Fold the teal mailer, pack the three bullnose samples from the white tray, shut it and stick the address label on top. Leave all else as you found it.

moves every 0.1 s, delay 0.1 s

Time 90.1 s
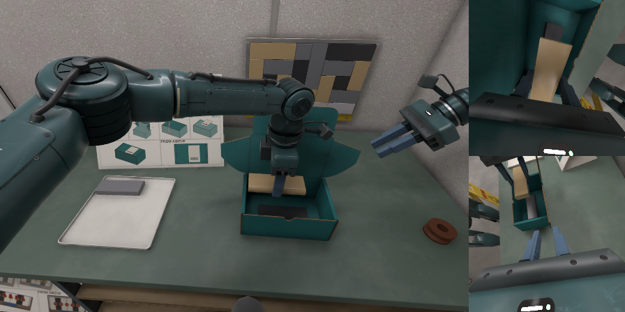C539 R583580352430571506509500600025e621541273 L528598340499600500492499400049e457529311

L508500500
hold
hold
hold
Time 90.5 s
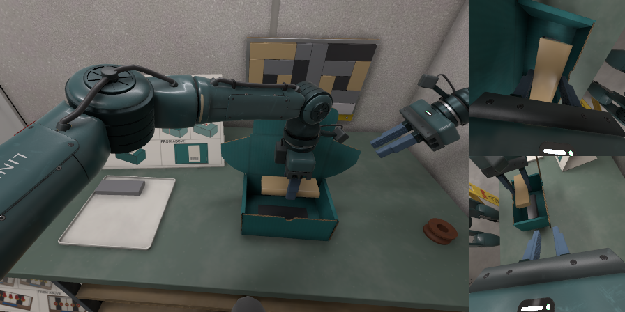C539 R583580352430571506509500600025e621542273 L532599339500600500492500400049e465530310

L500516501
L499533501
L499541500
L500538501
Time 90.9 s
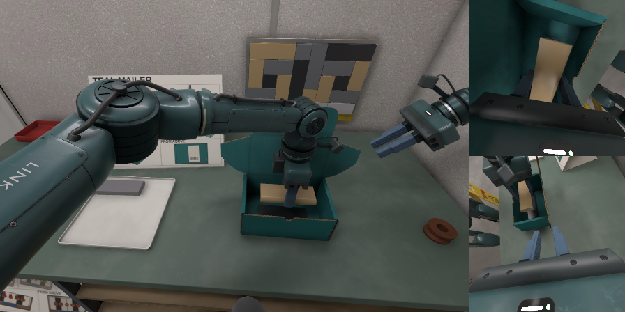C539 R583580352430571506509500600025e621542273 L532608340500600500492500400049e465535310

L500531500e506517499
L500521500e505511499
L500512500e501506499
L500507500e500503499
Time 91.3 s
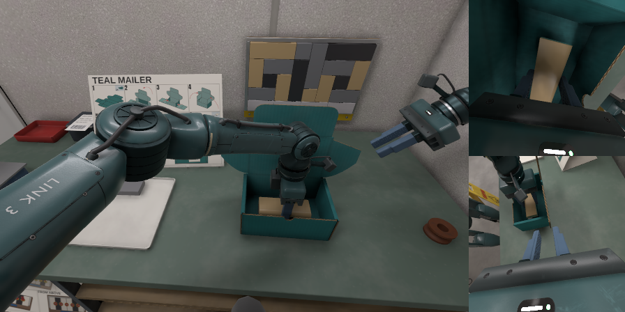C539 R583580352430571506509500600025e621542273 L532620340500600500492500400049e467542309

L500504500e500501499
L500502500500500500513
hold
hold
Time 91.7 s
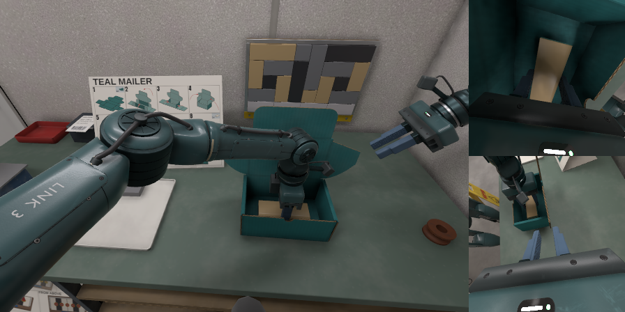C539 R583581352429571506509500600025e621542273 L532622340500600500492500400055e468544309

hold
L500497500
L500481500
L500463500
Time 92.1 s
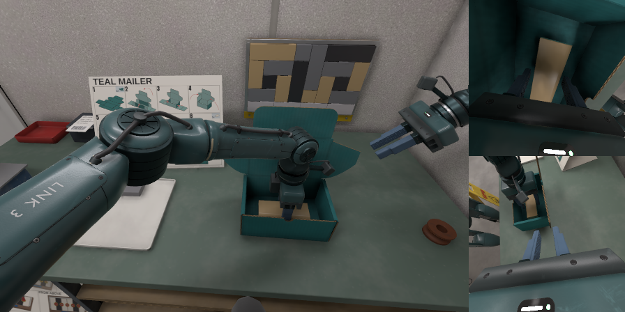C539 R583581352430571506509500600025e621542273 L532621340500600500491500400062e468544309

L500455499
L496456499e491473501
L475464500e473473505
L452474502e451477507
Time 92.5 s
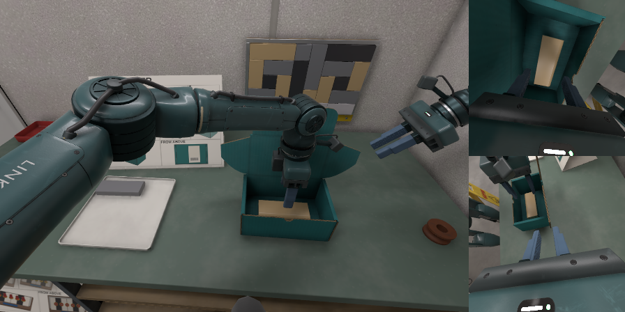C539 R583580352429571506509500600025e621542273 L531602340500600501491501400062e464534310

L438485503e439483505
L436495504499499500500e439488500
L436500504
L436501505499499500500
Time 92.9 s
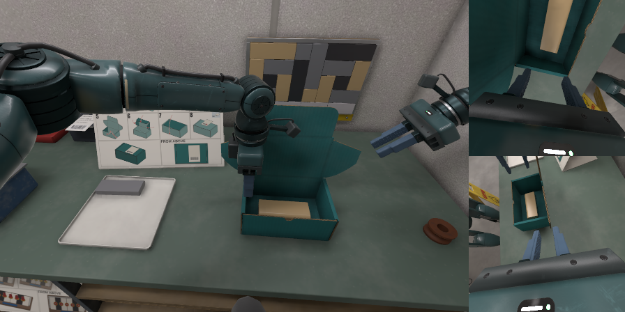C539 R583580352429571506509500600025e621542273 L505596341500600501492501400062e441525312

L434501506
L435501508500499501500e450499485
L437502513500499501500e458499484
L438502518e463502484
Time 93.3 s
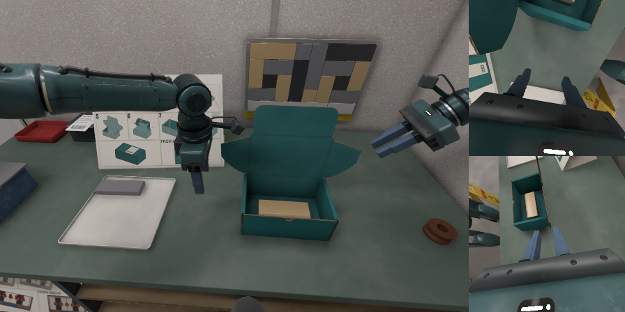C539 R583580352429571506509500600025e621542273 L477597344500600501494501400062e417525307

L440503522499499500500e469505485
L440503525500498500500e474505486
L440503525
L439504524500499501500
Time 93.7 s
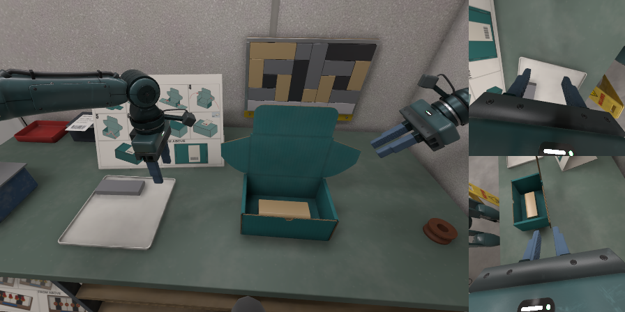C539 R583580352429571506509500600025e621542273 L452598354501600500496500400062e403526301

L440509522500499501500
L441514519e488511493
L442522514e489511493
L449527508
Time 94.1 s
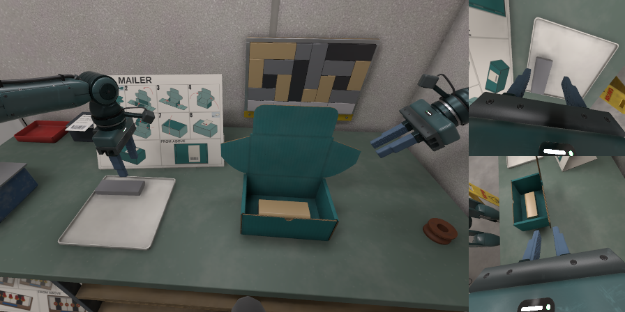C539 R583580352430571506509500600025e621542273 L426602363500600500496500400062e396531297

L469520503
hold
L500500501
L501499500500499500500
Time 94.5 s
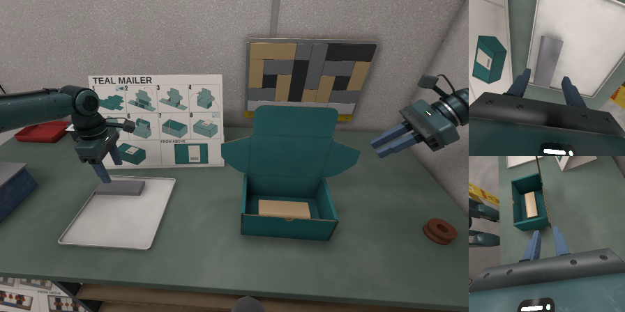C539 R583580352430571506509500600025e621542273 L415609364500600500496500400062e393535295

L501500500500499500500
hold
L500502500
L496516501500501500500
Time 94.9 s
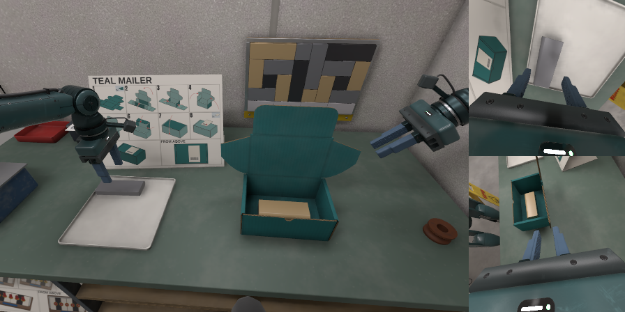C539 R583580352430571506509500600025e621542273 L415609364500600500497500400062e393535295

L492530501500502500500
L494532501
L498524501
L500519500
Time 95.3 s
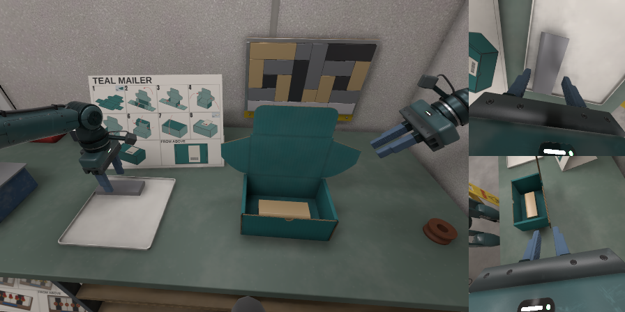C539 R583580352430571506509500600025e621542273 L413620364500600500496500400062e394540296

L500517500500500500460
L499511500500500500460
L500504500500500500460e501498500
L500500500500500500460
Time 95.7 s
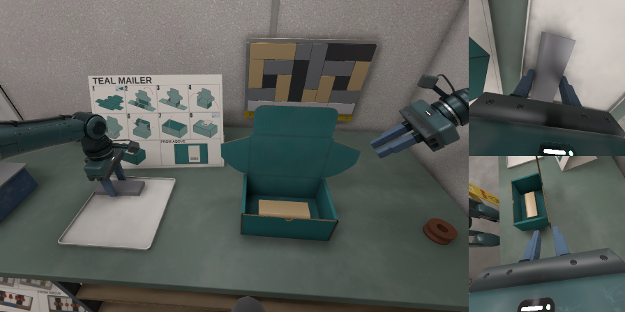C539 R583580352430571506509500600025e621542273 L413626364500600500496500400050e395544297

L501496500500500500490
L505473499500500500490
L510447499501500500490
L519435496e494470495
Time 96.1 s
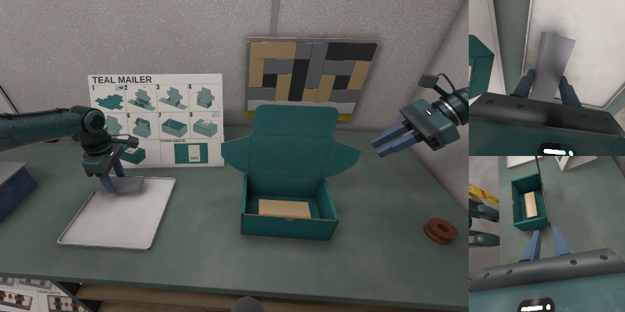C540 R583580352430571506509500600025e621541273 L414618364500600500495500400049e395541296

L528441492e499470497
L543456487
L556473481499501500500
L562487478
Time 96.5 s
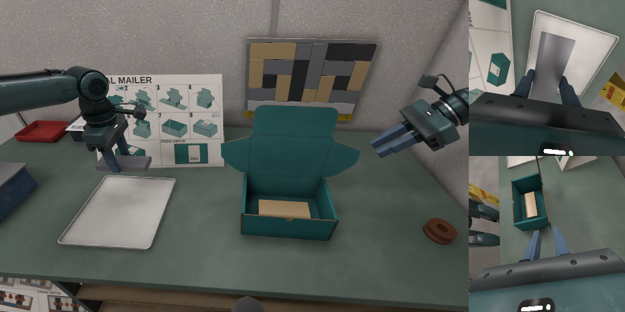C539 R583580352430571506509500600025e621542273 L428597360500600501495501400049e393529294

L564496478e518491512
L564499477500501499500e522490514
L564499477
L563500480
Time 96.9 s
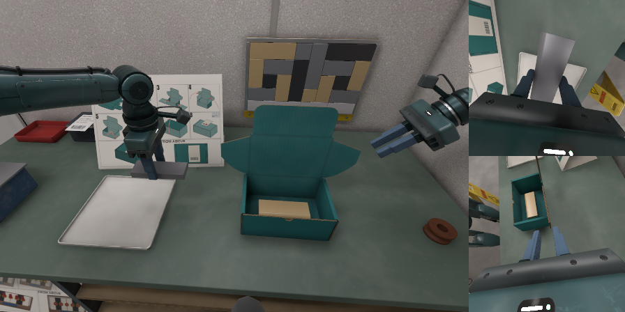C539 R583580352430571506509500600025e621542273 L455595350500600500494500400049e400525299

L566500482500501500500
L566499486e545496519
L567499489e550495517
L567499493500501499500e554499515
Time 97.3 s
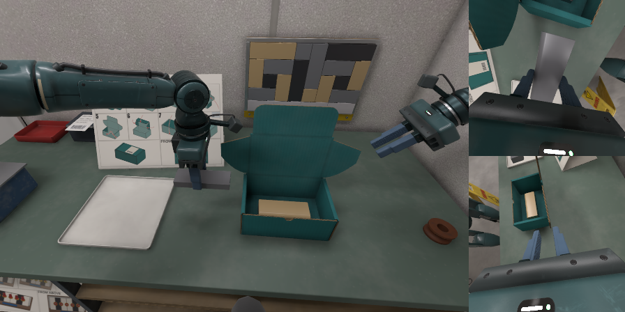C539 R583580352430571506509500600025e621541273 L483595343499600500493500400049e416524307

L567499495e557504512
L567501496e560507508
L566503496500501500500e561508502
L566506496e563512497
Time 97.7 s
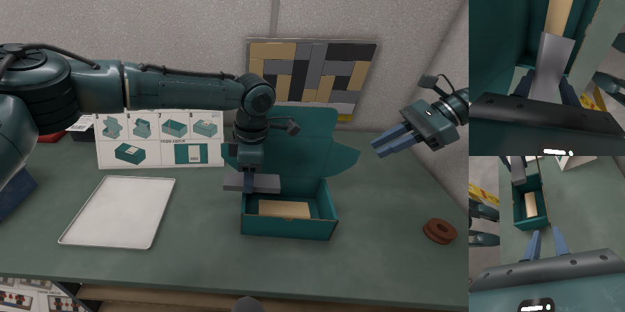C539 R583580352430571506509500600025e621542273 L512596341500600500492500400049e441525312

L561508495e560513492
L538506497
L513502500
hold
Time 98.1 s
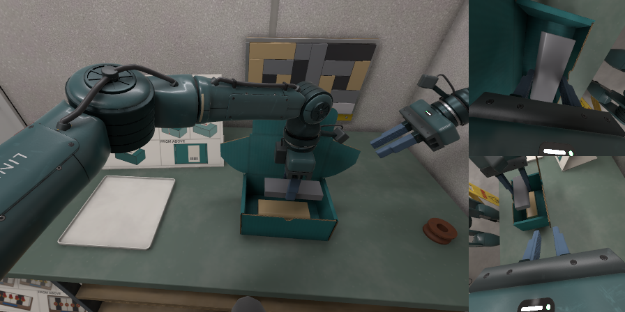C539 R583580352429571506509500600025e621542273 L532599339499600500492500400049e465530310

hold
hold
hold
L498512500
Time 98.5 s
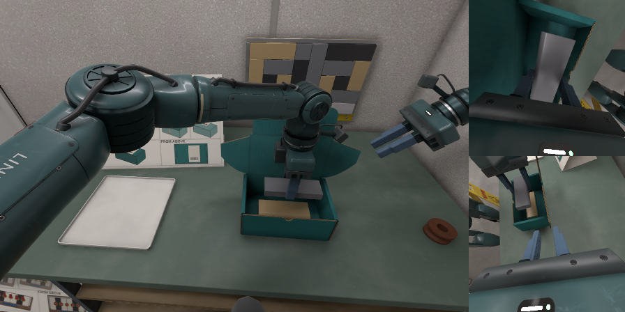C539 R583580352429571506509500600025e621542273 L532599340500600500491500400049e465530310

L496524501
L495530501
L495528501
L497524500
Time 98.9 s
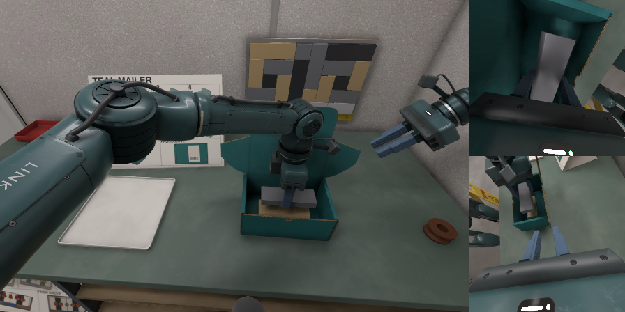C539 R583580352430571506509500600025e621542273 L531609340500600500491500400049e464535310

L499519500
L501513500
L500508500
L500503500
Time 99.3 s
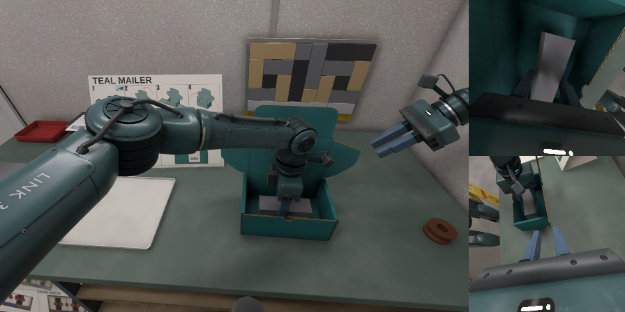C539 R583580352430571506509500600025e621542273 L530616340499600500491500400049e465540310

L500501500500500499513
hold
hold
hold
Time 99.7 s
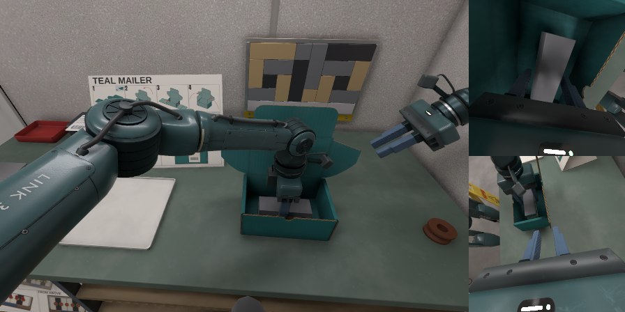C539 R583580352430571506509500600025e621542273 L530617340501600500491500400063e464541310

L500498499e501494500
L500485500
L500472500
L499465500
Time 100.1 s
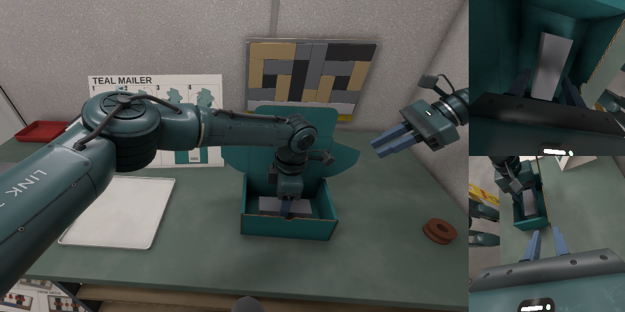C539 R583580352429571506509500600025e621542273 L530613340500600500491500400062e464539310

L497464499
L486464500500500497500
L472465501499500492464e454477505
L459471505498500486500
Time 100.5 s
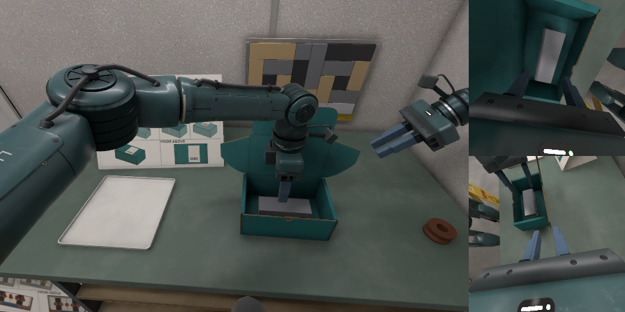C539 R583580352429571506509500600025e621542273 L526597340503600500491501400062e459531311

L453479508498500481500
L451484510498500478500
L450485511498500478500e423515485
L450486511498500478500e431517479
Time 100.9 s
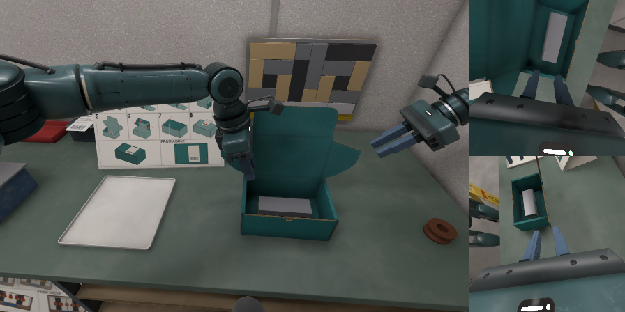C539 R583580352429571506509500600025e621542273 L507588343531595498492501400027e428529311

L452486511498500478500e440519475
L453486515497500478500e450523474
L459487521498501479500e468522481
L480491532499501484500e496516498
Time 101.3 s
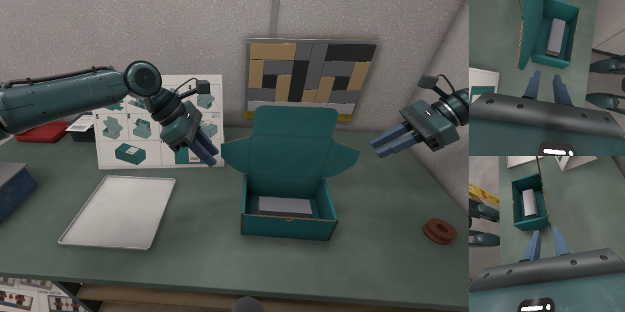C539 R583580352429571506509500600025e621542273 L487582349560580495492500400026e401537301

L500495540499500489500
L508498527499500495500
L505500510
hold
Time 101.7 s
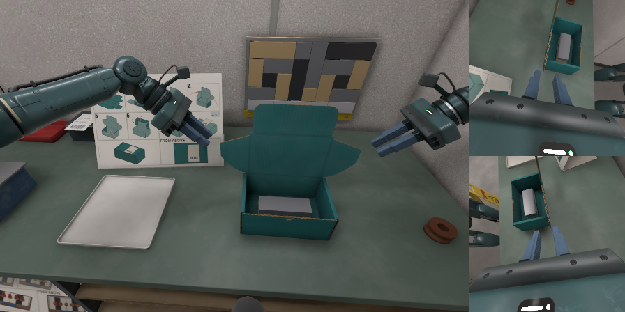C540 R583579352429571506509500600025e621541273 L485580361571571494491500400026e403542302

hold
R489510504498500500500 L510509500499500500500
R479519507497500500500 L521519500498500500500
R474525506 L526525500498500500500
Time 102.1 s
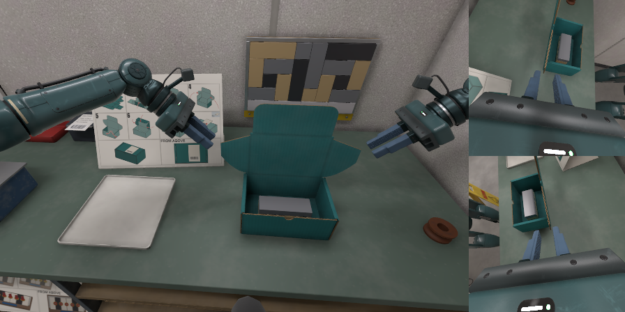C539 R580582353430571505509502600025e621542274 L488582362571571493491499400026e405542304

R475524503 L525525499
R479520501e496506505 L521521497
R485515501500500500475e496504505 L515515498500500500474
R492508501e498501502 L507507499
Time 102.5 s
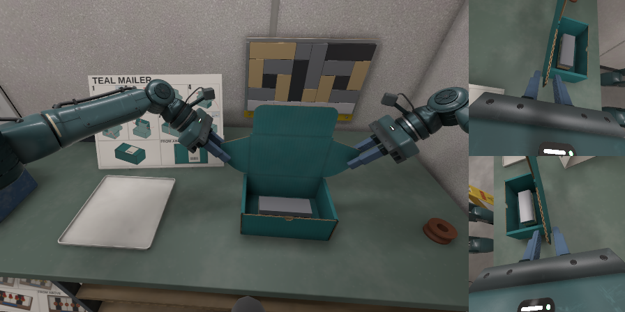C539 R570592354430571504509503600025e618547277 L497592361570571492491498400026e412548306

R497503500 L503503500
hold
hold
L500499499
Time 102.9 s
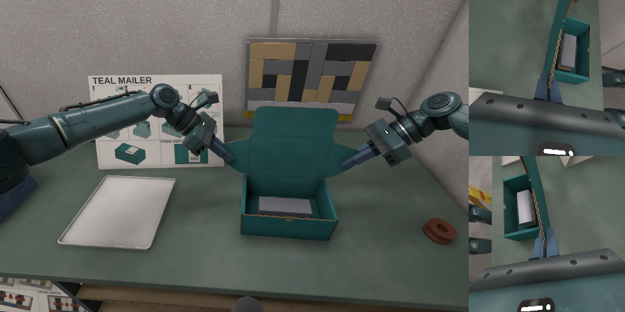C539 R569593354430571504509503600002e617547278 L499594361571570492491498400003e413549307

R501499499500502500500 L500499498500498500500
R500499495502511500500 L500499495501488501500
R499499490503522500500 L500499490503478501500e471486487
R497499488502526500500 L501499488502474501500e474477488
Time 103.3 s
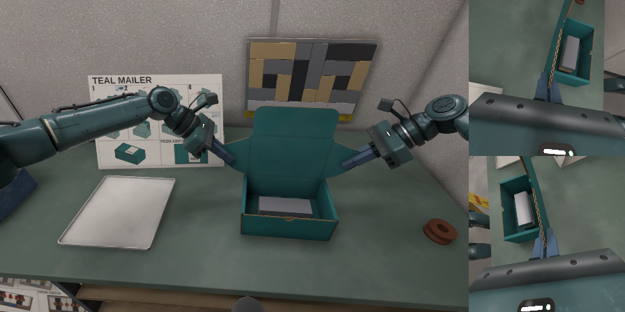C540 R569593353431571513520501598002e620546274 L499594359571571502504499400002e410548305

R497499489501525500500 L502499489500475501500e484470493
R496499491500524500500 L502500491499476501500e495465497
R495499492500522500500 L503500492499477501500e501467499
R495499493500521500500e506490486 L503500492499479501500e504482501
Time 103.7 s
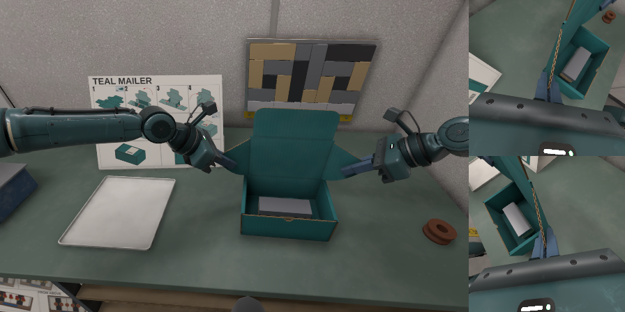C539 R567594349441571539555500584002e628544260 L500594355565570528539501408002e402537301

R494499494500520500500 L504500492499480501500e503501502
R494499494500519500500 L504500493499480501500e502516503
R493500494500520500500 L506501493499479501500e506525506
R491500494500521501500 L507501494499477501500
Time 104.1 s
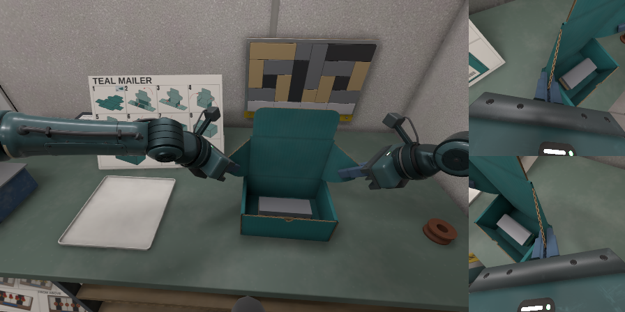C539 R565594346456571555578500563002e631540255 L501594352554570547565500424002e403536302

R490500494500522501500e498512504 L507501495499477500500e520525509
R489499495500524501500e496518510 L508500495499475500500e527520512
R486501495501529501500e490519522 L511502494500470500500e542514517
R486501496503532501500 L513502494502467499500
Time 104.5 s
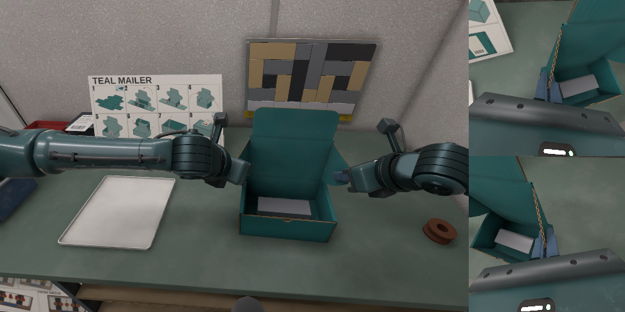C539 R561593344479571567595500531002e630543257 L504593349533570563588500453002e410546306

R486502497505529501500 L513502494504471499500
R488503497507522502500 L510503495506478498500
R491505496512514501500 L507506494511486498500
R494507494516507500500 L504508493515492498500
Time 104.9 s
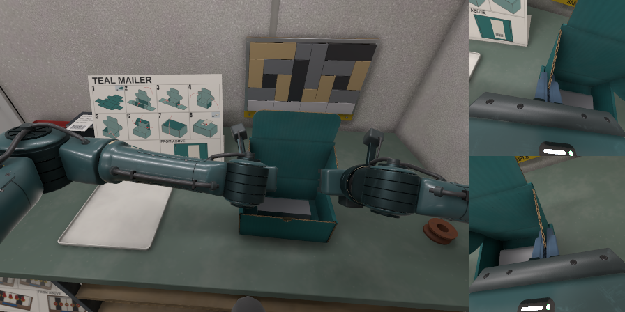C539 R557594342508564576599499490002e622550270 L509594347506563577600500492002e430551311

R496509493519502500500 L502510492518497498500e514513499
R497511493520500499500 L501511492519500499500e510511499
R498513493521499499500 L501512493520501499500e512513498
R498513494520499499500 L502512494520501499500
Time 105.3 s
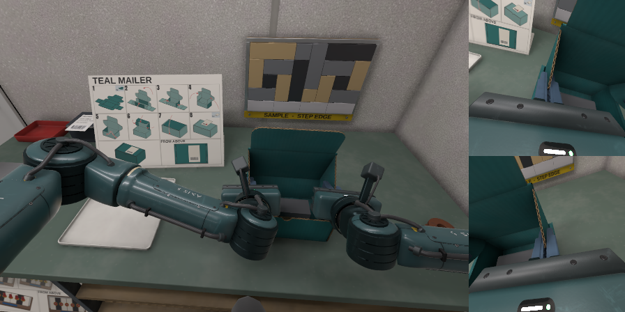C539 R556598340513540591599501485002e620559270 L509598344504540592600497497002e436556311

R498513495518499499500 L502512495518501500500
R498511495514499499500e495515498 L502510496515501500500
R498507497508499500500
L502502499502501501500
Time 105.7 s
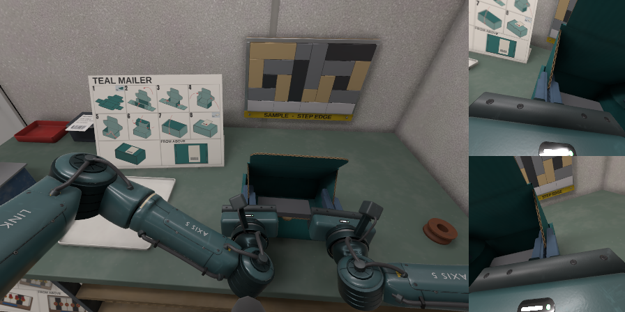C539 R556602338513516598599503486002e618568268 L509602343504516599600496496002e441563310

L502501499
R498503499
R498503499499498500520
hold
R499502499500499500500
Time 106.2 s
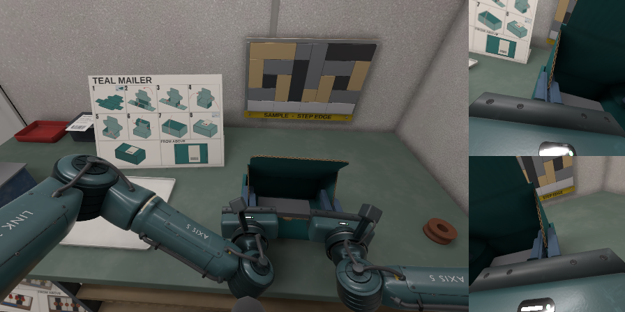C539 R556602338512516598599503487010e618568268 L509602342505516599600496496002e441564310

hold
R501501496
R499499485
R497496474
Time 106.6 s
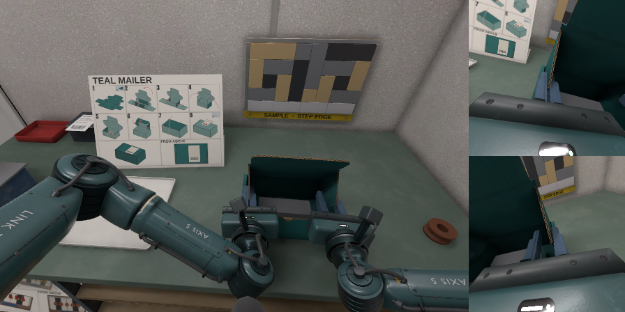C539 R555602336512515598599503487022e618569268 L509602342505516599600496496002e441563310

R497495469
R502494472e506499491
R516491482e515487484
R529487493e523476475
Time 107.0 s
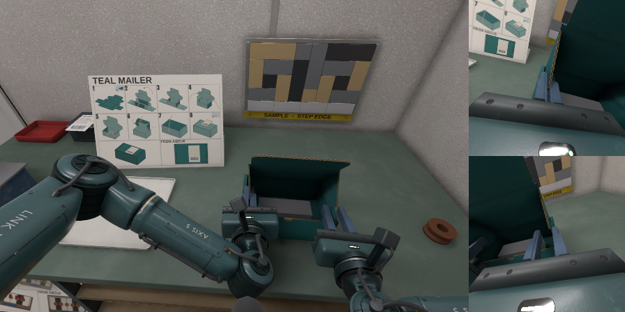C539 R555600324512516598599503488022e620570264 L509602342505516599600496495002e441563310

R534485503e523472471
R532483511498498498540e521467471
R528483519493493492540
R524482522489488487540
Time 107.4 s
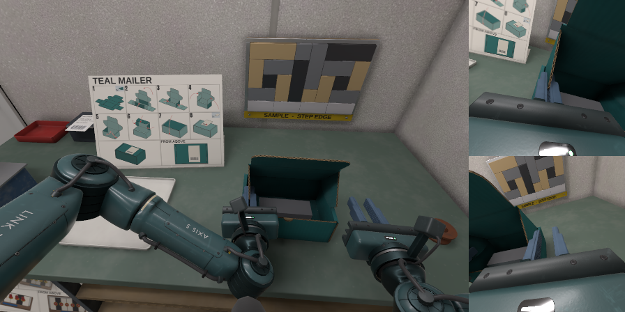C539 R569593327510518598599500490027e629558253 L509603342505516599600496495002e441564310

R518480520486485484540
R512480516485484483539
R507479513485483483500
R503478509486484484500
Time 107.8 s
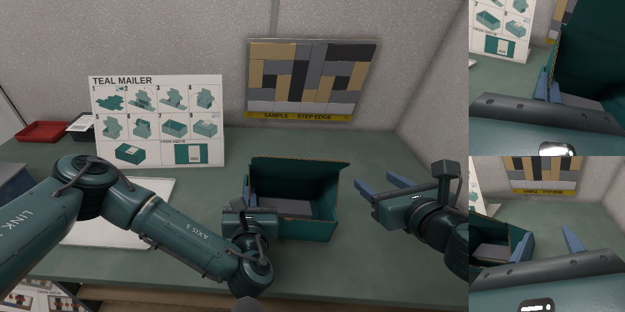C539 R576585335495537593596477514063e634545239 L509603342505516599600496495002e441564310

R501477507487485485500
R499478506486485485500
R495476506484483483500
R492474505483481480500
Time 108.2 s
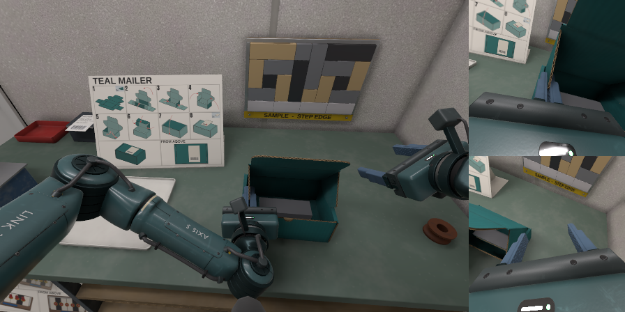C539 R576575338486557581583463541080e635540237 L509603342505515599600496495002e441564310

R485475505481479479500
R476478506479477477500
R468483507477475475500
R464490508477475474500e461466567
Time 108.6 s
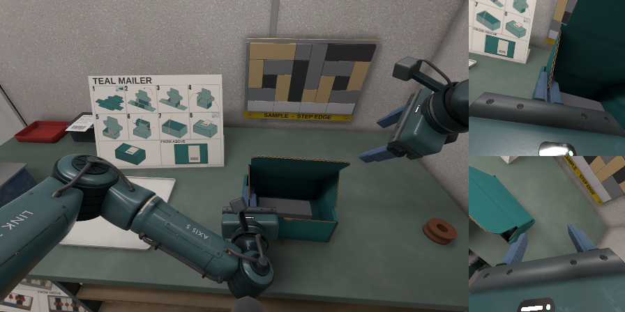C539 R568564341486582555550458576080e630533255 L509603342505515599600496495002e441564310

R462496507480478477500
R462498507484482481500
R462501506489488488500
R462503505496495495500
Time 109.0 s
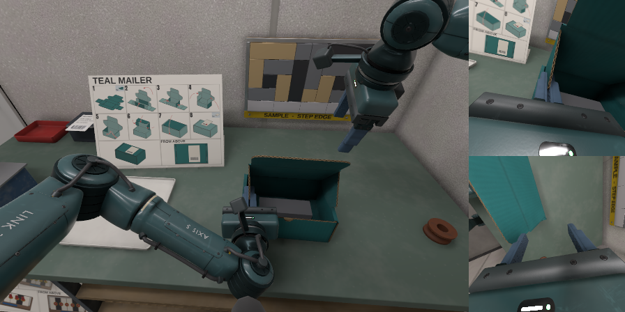C539 R552562344501596528512473595080e613521280 L509602342505515599600496495002e441564310

R462505504499499499500
R462505504
R470506499
R485508489e496498502
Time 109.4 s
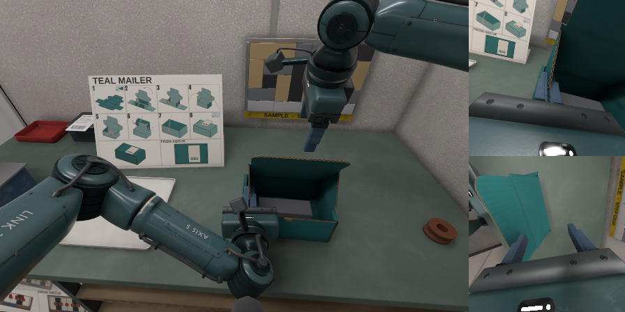C539 R536564345503597525509475596080e599519291 L509602342505515599600496495002e441564310

R496511484
R499514484
R499519487499499500500
R499525489496500500500
